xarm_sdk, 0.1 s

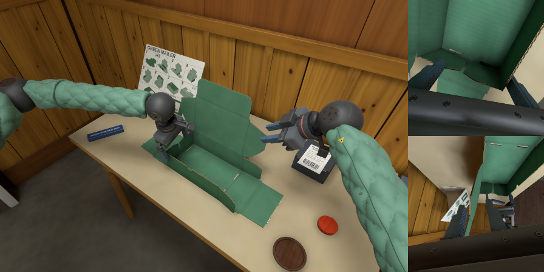R 874 -186 222, 8 75 -66, -96 -12 -26, 36. L 775 109 74, 19 1 -98, -98 -6 -19, 110. Base. Camera 360 -347 697, 57 45 -69, 60 -80 -2
right.set_servo_cartesian([874.1, -186.3, 221.6, -158.4, 45.1, -66.9])
right.set_gripper_position(275)
left.set_servo_cartesian([775.1, 108.7, 74.5, -169.0, -0.3, -86.4])
left.set_gripper_position(850)
base.move(0.0, 0.0, 0.0)

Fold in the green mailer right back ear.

right.set_servo_cartesian([884.9, -223.2, 203.7, -150.0, 40.8, -57.2])
left.set_servo_cartesian([775.2, 109.4, 65.9, -171.0, -0.4, -86.4])
